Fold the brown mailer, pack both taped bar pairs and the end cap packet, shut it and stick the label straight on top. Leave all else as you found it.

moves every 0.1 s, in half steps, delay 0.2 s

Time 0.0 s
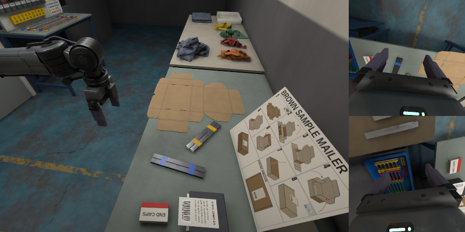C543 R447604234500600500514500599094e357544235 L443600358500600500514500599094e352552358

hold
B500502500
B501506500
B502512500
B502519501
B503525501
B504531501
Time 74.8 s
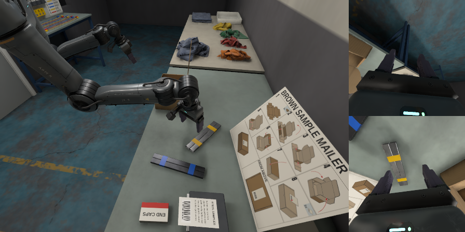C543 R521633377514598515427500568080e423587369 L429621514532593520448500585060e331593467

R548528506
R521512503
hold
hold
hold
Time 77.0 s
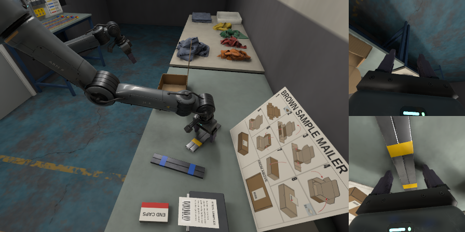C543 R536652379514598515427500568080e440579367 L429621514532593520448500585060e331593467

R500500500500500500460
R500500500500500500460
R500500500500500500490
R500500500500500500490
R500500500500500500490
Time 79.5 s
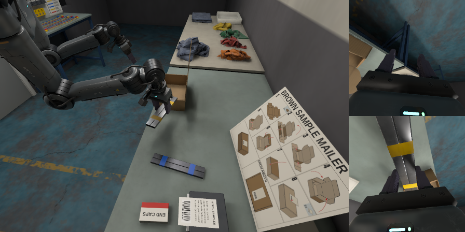C543 R486624395509598519408500540046e394591376 L428622514532593520448500585060e331593467

R517500607500484500500
R516500606502486499500
R514500604502486499500
R516500606500484500500
R518500606500484500500
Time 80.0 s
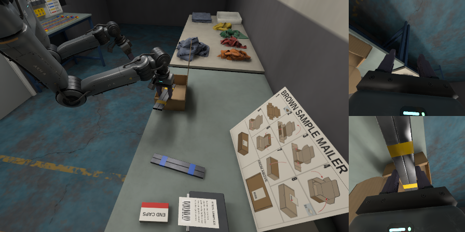C543 R488625422506598520404500528046e402590378 L429621514532593520448500585060e331593467

R517498605502486499500
R514500602502486499500
R514500592503486500500
R510498560
R504496526500498500500
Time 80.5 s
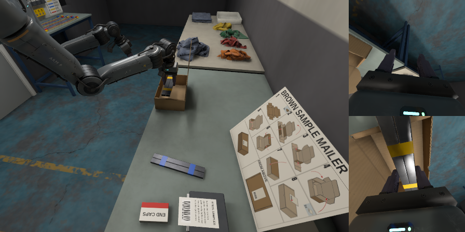C543 R492626453503598520401500513046e417584388 L428621514532593520448500585060e331593467

hold
hold
hold
R501498502
R503506500
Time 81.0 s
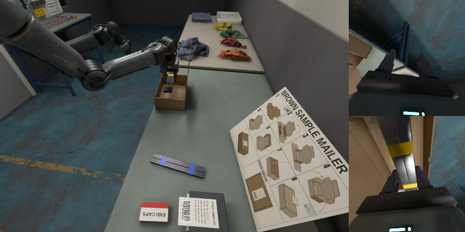C543 R493626458502598520401500510046e421581392 L428622514532593520448500585060e331593467

R511542501
R520580501
R514598501
R506596500502500499500
R500568500
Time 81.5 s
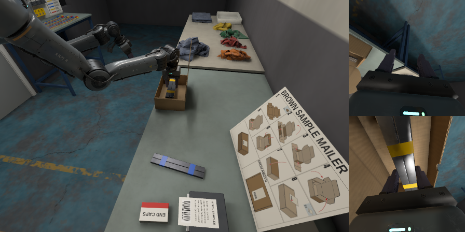C543 R496638459502598520401500510046e423580391 L429621514532593520448500585060e331593467

R500536497500500500518
R502514499
hold
R500500500
hold
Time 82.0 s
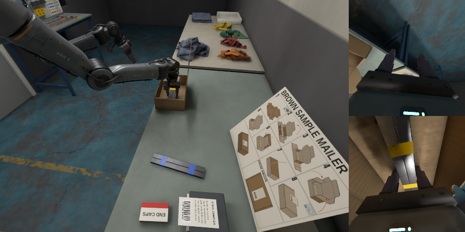C543 R496651459502598521401500510052e427579391 L429621514532593520448500585060e331593467

hold
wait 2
R500454500
R498408501
R493392504
R485400495500502500516
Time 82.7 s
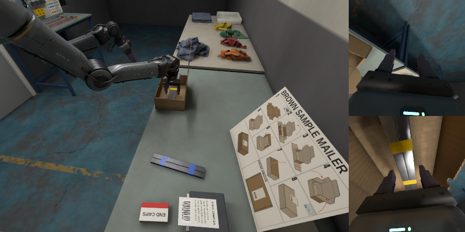C543 R496647459502598521401500510064e426579391 L428622514532593520448500585060e331593467

R483436456500518500500
R482478412498534501500
R480498390498540501500
R483500390500542500500
R484498394500542500500
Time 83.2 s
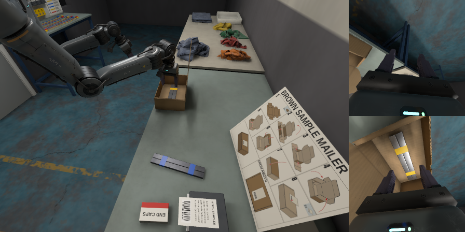C543 R492626446506598520404500527073e416584387 L429621514532593519448500585060e331593467

R483496393498540501500
R485496391498540501500
R485498391500542500500e457514442
R483498393500542500500
R483498393500542500500
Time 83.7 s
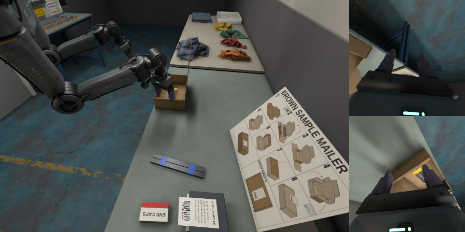C543 R488625419512598517420500559080e402592371 L429621514532593519448500585060e331593467

R486498393498540501500
R490498392498540501500
R502500392500542500500
R511504394500542500500
R525510395500542500500
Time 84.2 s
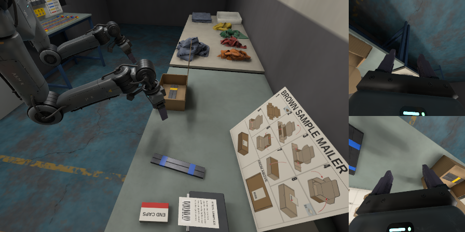C543 R484625386518598510453500588080e390593358 L429621514532593519448500585060e331593467

R537512399497542500500
R548514403497542500500
R553518403500542500500
R553524409500542500500
R550534414500542500500
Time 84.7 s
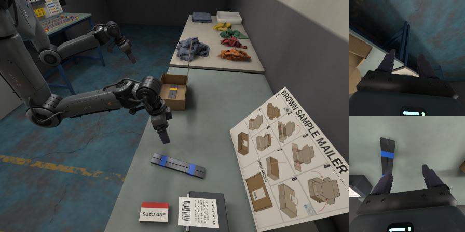C543 R493628357521598502492500600080e392593355 L429621514532593520448500585060e331593467

R540554433499540498500
R526568456497538500500
R511552477498524501500
R505522493
hold
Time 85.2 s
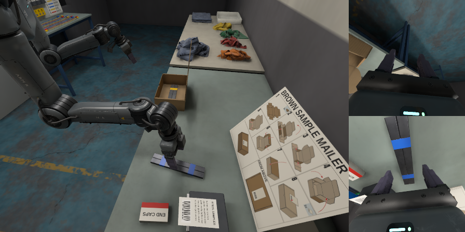C543 R503641339519598494529500596080e404593354 L429621514532593520448500585060e331593467

R500502500
hold
hold
R500520500
R500540500
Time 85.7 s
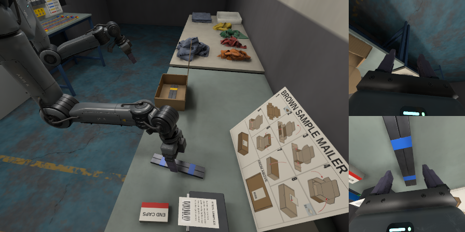C543 R504643338519598494530500595080e405593354 L429621514532593520448500585060e331593467

R500542503
R500532503
R500518500
hold
hold
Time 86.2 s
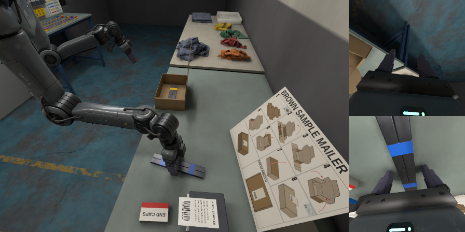C543 R504651339519598494530500595080e405593357 L429621514532593520448500585060e331593467

R500498500499500498460
R500500500500500500460
R500500500500500500460
R502500499
hold
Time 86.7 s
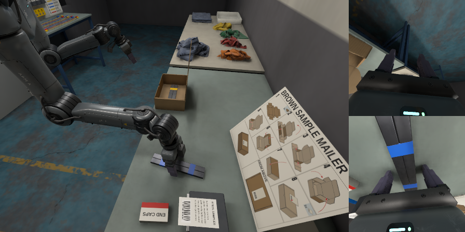C543 R504652339519598494530500595080e405593357 L428621514532593520448500585060e331593467

hold
R500500500500500500460
R500500500500500500460
R500500500500500500460
R500500500500500500490
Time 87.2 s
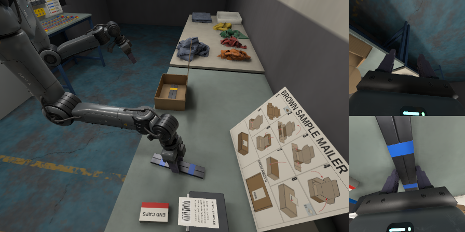C543 R504652338520598493530500595046e405593357 L429621514532593520448500585060e331593467

R500500500500500500490
R500500500500500500490
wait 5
R498452501500494500500
R498406504500486500500
R493390514500468500500
R482398531500452500500
